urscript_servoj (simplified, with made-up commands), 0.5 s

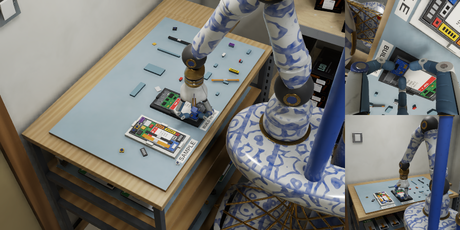R joints -8 12 0 139 1 29 14, 354 40 30, 0 1 -100, 99 -13 0, 34, tips 0 -26 133, 21 12 133, -22 12 132. Torso joints 485. Base. Camera -15 966 1120, 29 -61 -74, -91 -40 -3
servoj([-0.1315, 0.2138, -0.0027, 2.4207, 0.0165, 0.5031, 0.2445])
rq_move(194)
set_thumb([0.000, -0.026, 0.133])
set_index([0.021, 0.012, 0.133])
set_middle([-0.022, 0.012, 0.132])
set_torso([0.485])
set_base([0.000, 0.000, 0.0000])

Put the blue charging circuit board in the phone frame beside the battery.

servoj([-0.1310, 0.2140, -0.0021, 2.4213, 0.0164, 0.5023, 0.2426])
rq_move(183)
set_thumb([0.000, -0.029, 0.133])
set_index([0.024, 0.014, 0.133])
set_middle([-0.025, 0.014, 0.132])
